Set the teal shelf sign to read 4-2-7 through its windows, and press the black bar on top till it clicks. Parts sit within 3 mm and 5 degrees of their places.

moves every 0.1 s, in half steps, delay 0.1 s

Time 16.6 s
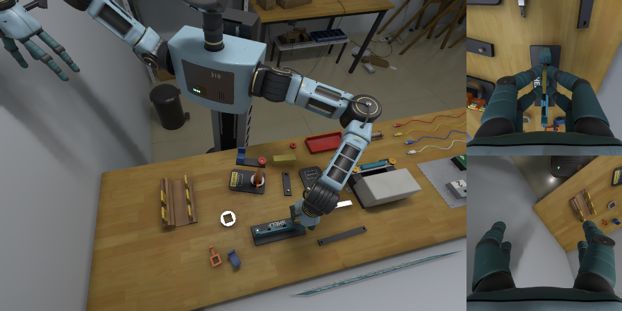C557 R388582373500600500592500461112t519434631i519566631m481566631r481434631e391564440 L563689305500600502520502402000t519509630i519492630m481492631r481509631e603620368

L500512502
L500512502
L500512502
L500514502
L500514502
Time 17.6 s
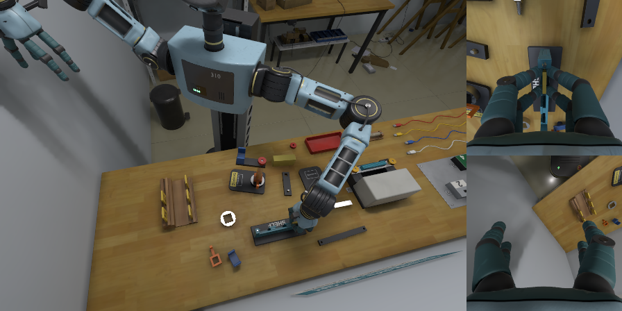C557 R388582373500600500592500461112t519434631i519566631m481566631r481434631e391564440 L563693304500600502520502402000t519509630i519492630m481492631r481509631e603620367

L500496504t500499500i500499500m500500501r500499500
Lt500502500i500498500m500498500r500502500
L500494502t500504500i500496500m500496500r500504500
L500480502t500510500i500490500m500490499r500510500
L498462502500502500500t500512500i500489500m500490500r500510500
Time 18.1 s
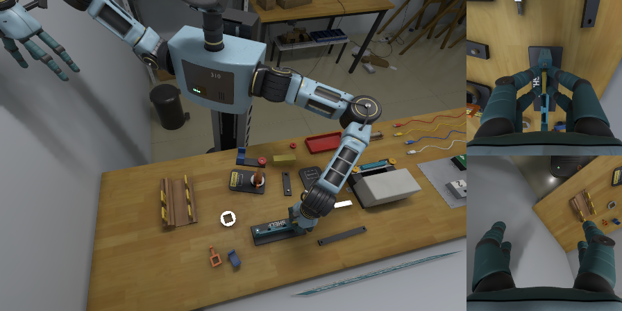C557 R388582373500600500592500461112t519434631i519566631m481566631r481434631e391564440 L563693305500600502520502402007t518512631i519489631m481489631r481512631e603620367

L482436506500508500500t500509500i500492500r500507500
L460418511500516500500t500503500i500497500
L424422517500528500500t500499500m500499500
L394440524500538500500
L371464528500544500500
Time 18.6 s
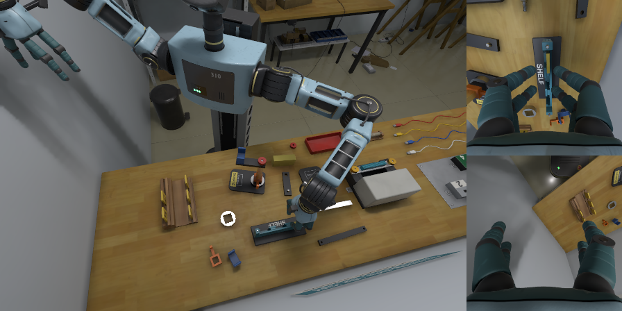C557 R389582373500600500592500461112t519434631i519566631m481566631r481434631e391564440 L555679306500600501509501400025t519521631i519480631m481480631r481520631e601618364

L363482530500548500500
L359492532500550500500
L359498534500552502500
L359500532500552502500
L359500534500550502500
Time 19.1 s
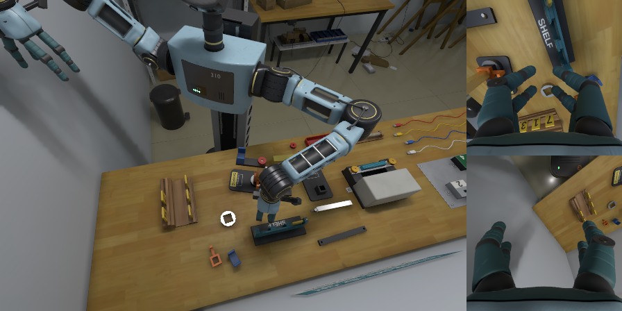C557 R388582373500600500592500461112t519434631i519566631m481566631r481434631e391564440 L526676312501600501474501404024t519520631i519480631m481480631r481520631e588610349

L359500532500550502500e395470430
L357500532500550504500e391472438
L359500532500552504500
L359500532500552504500
L359500532500550502500
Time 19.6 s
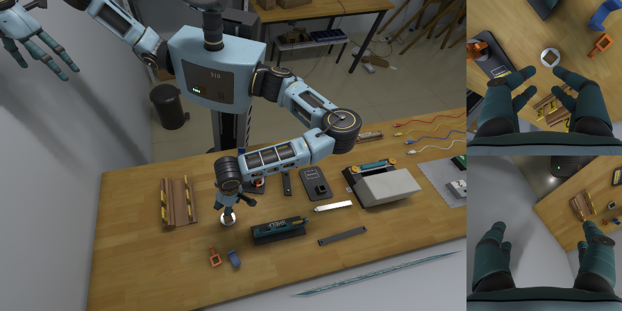C557 R388582373500600500592500461112t519434631i519566631m481566631r481434631e391564440 L499676317501600501443501418024t519520631i519480631m481480631r481520631e570605338

L357500532500550502500
L357500532500550502500
L359500532500552504500
L359502532500552504500e368508504
L361502532500550504500
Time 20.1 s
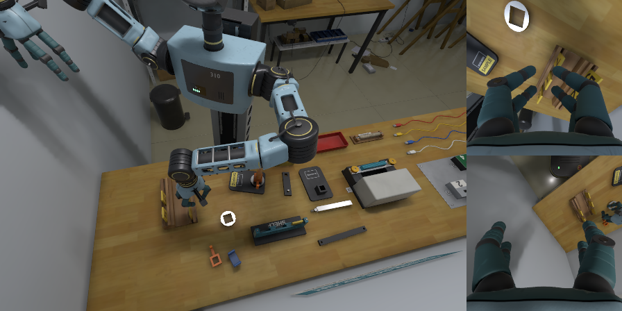C557 R388582373500600500592500461112t519434631i519566631m481566631r481434631e391564440 L466676324502600501415502448024t519520631i519480631m481480631r481520631e537606332

L367508530500548504500
L382514526498542504500
L412522520498532504500
L444526513498520504500
L474522506
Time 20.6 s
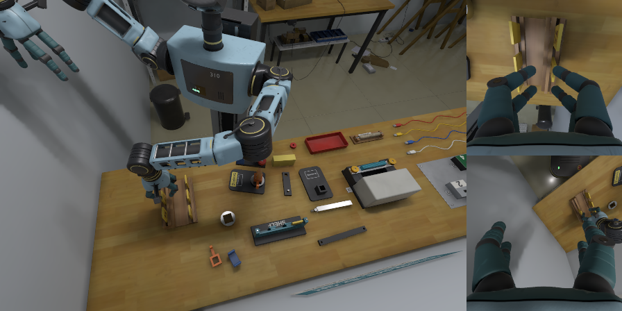C557 R388582373500600500592500461112t519434631i519566631m481566631r481434631e391564440 L441678329501600500403501476024t519520631i519480631m481480631r481520631e515610337

L492512502500504502500
hold
hold
hold
hold
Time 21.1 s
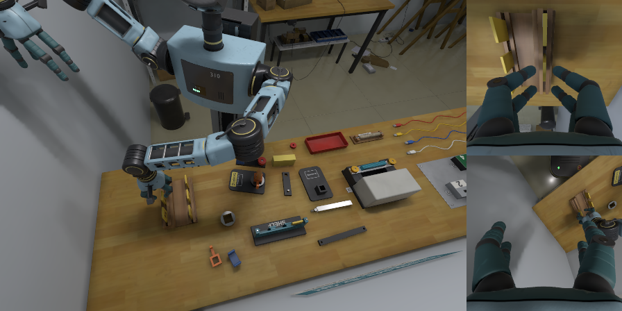C557 R388582373500600500592500461112t519434631i519566631m481566631r481434631e391564440 L438681329500600500402500479024t519520631i519480631m481480631r481520631e513611337

hold
L504498498
L506500498
hold
hold
hold
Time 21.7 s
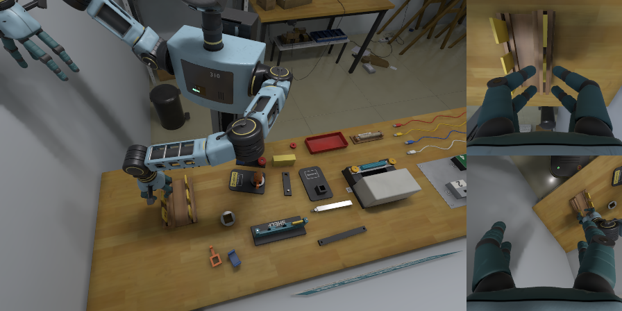C557 R388582373500600500592500461112t519434631i519566631m481566631r481434631e391564440 L439681329500600500402500479024t519520631i519480631m481480631r481520631e514611337

L502514500498502500500
L502528498498504500500t500496500i500505500m500505500r500495500
L502540498
L502538500t500496500m500505500r500495500
L504528500t500496500i500505500m500505500r500495500
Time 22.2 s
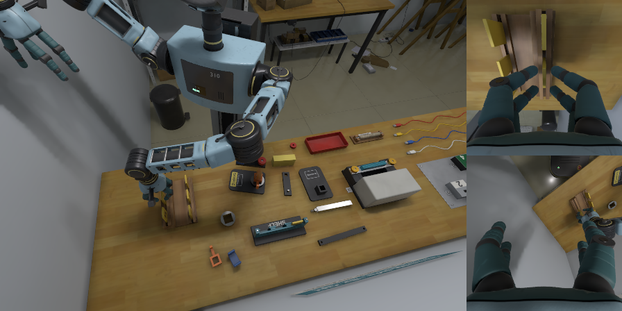C557 R388582373500600500592500461112t519434631i519566631m481566631r481434631e391564440 L439686329501600500402500481016t519516631i519484631m481484631r481516631e513614337

Lt500496500i500505500m500505500r500495500
Lt500496500m500505500r500495500
Lt500496500i500505500m500505500r500495500
Lt500496500i500505500m500505500r500495500
L502498502t500496500i500505500m500505500r500495500
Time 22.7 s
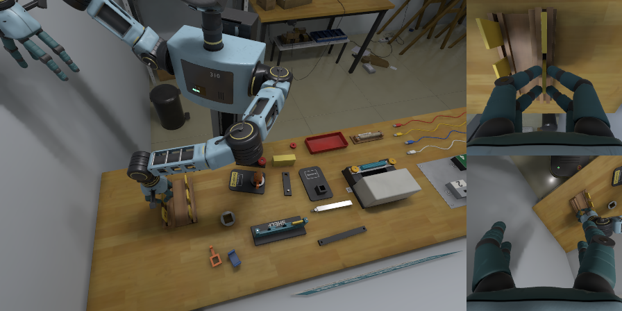C557 R388582373500600500592500461112t519434631i519566631m481566631r481434631e391564440 L439688329500600500402500481004t519511631i519490631m481490632r481510631e513615337

Lt500499500i500501500m500502499r500499499
Lt500496498i500507496m500509496r500492496
L502490502t500491496i500515493m500516492r500484492
L502474502t500488494i500519490m500520489r500480489
L506446500500498502500
L514416498500496502500m500519490r500481490
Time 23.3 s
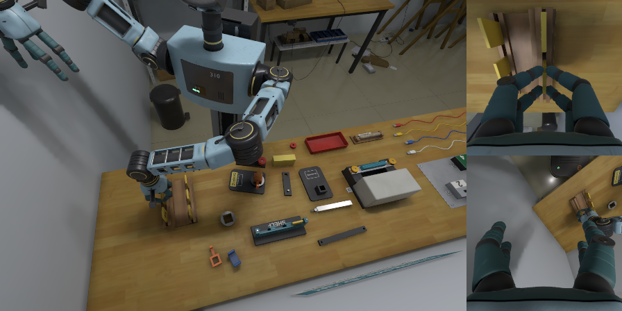C557 R388582373500600500592500461112t519434631i519566631m481566631r481434631e391564440 L439686329500600500402500481001t518509630i519492631m481492631r481509631e513613337

L538406493500486500500
L570412483500472500500
L602434476500460500500
L623458470502452500500
L635478468502446498500
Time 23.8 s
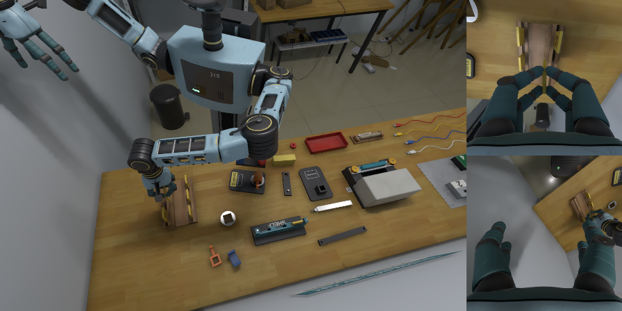C557 R388582373500600500592500462112t519434631i519566631m481566631r481434631e391564440 L448670326499600499405499468000t518509630i519492631m481492631r481509631e525605334

L639492468502444498500e620486494
L639498468502444498500e622488504
L639500468502444498500
L639500468502442498500
L639502468502442498500
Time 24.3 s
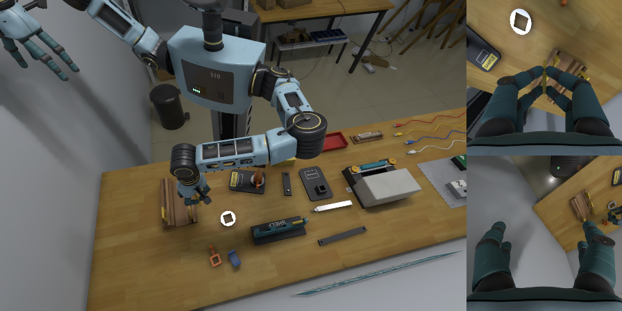C557 R388582373500600500592500461112t519434631i519566631m481566631r481434631e391564440 L479667318499600500428499430000t518509630i519492631m481492631r481509631e557602334

L639502468502442498500
L639502466500444498500
L637502466500444498500
L637502468500444498500
L637500468500444498500e583522555
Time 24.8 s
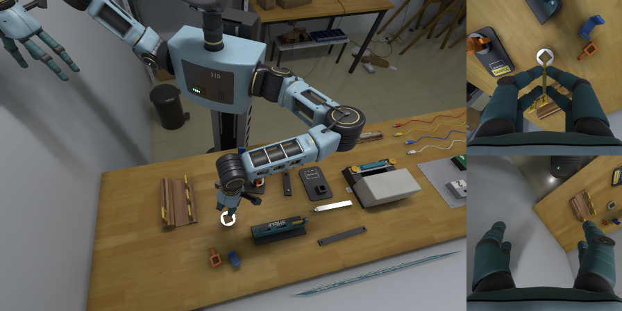C557 R388582373500600500592500461112t519434631i519566631m481566631r481434631e391564440 L505667312499600500459499409000t519509630i519492631m481492631r481508631e577605341

L639502468502444498500
L637506468502444498500
L637514468500444498500
L623532472500448498500
L602556478500458498500
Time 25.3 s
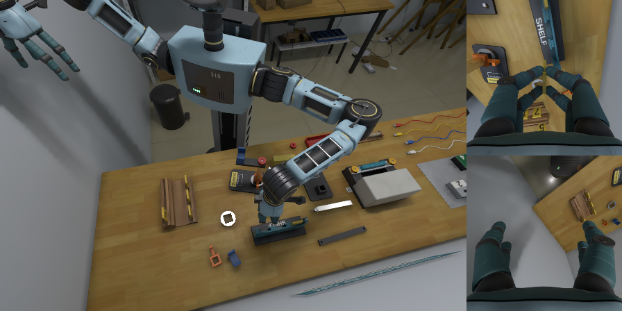C557 R388582373500600500592500461112t519434631i519566631m481566631r481434631e391564440 L537669304499600500503500400000t519509630i519492631m481492631r481508631e596613356

L572566485500470498500
L540562493500482498500
L518544498
L506524502
hold
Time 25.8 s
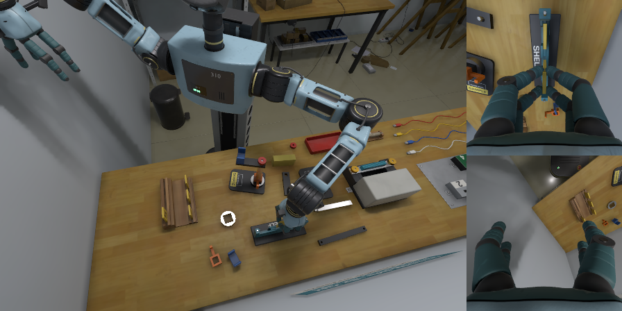C557 R388582373500600500592500461112t519434631i519566631m481566631r481434631e391564440 L549681301499600501520501402000t518509630i519492631m481492631r481508631e598616359

hold
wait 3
L498498502
L496498502
hold
hold
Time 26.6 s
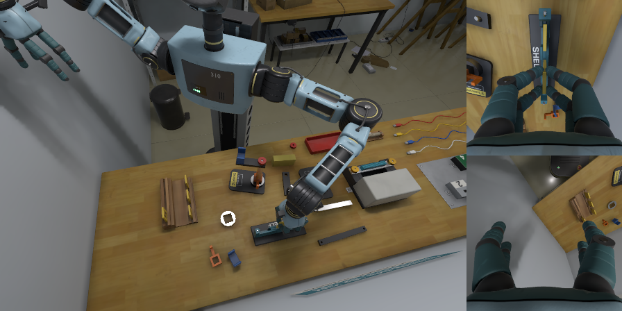C557 R388582373500600500592500461112t519434631i519566631m481566631r481434631e391564440 L549681301500600500520500402000t519509630i519492631m481492631r481508631e598616359

hold
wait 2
L500500502502500498500
L500504502
L500508504
L500510504
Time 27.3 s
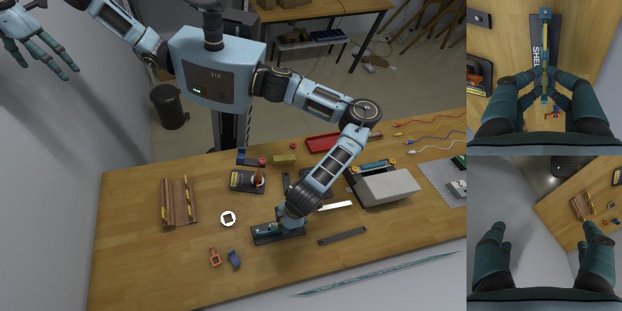C557 R388582373500600500592500461112t519434631i519566631m481566631r481434631e391564440 L548682301500600501520501402000t519509630i519492631m481492631r481508631e598616359

L500512502
L500514502
L500514502
L500514502
L500512502
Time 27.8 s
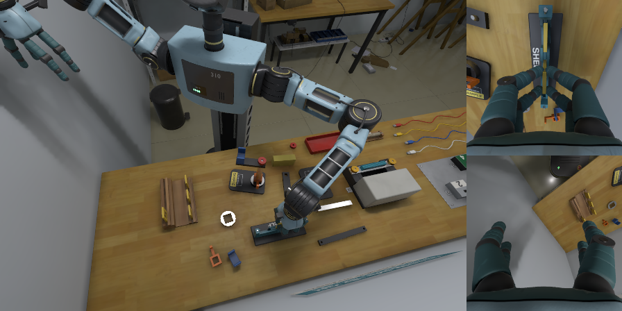C557 R388582373500600500592500461112t519434631i519566631m481566631r481434631e391564440 L549685301500600501520501402000t519509630i519492631m481492631r481508631e597616358

L500512502
L500512502
L500512502
L500514502
L500514504
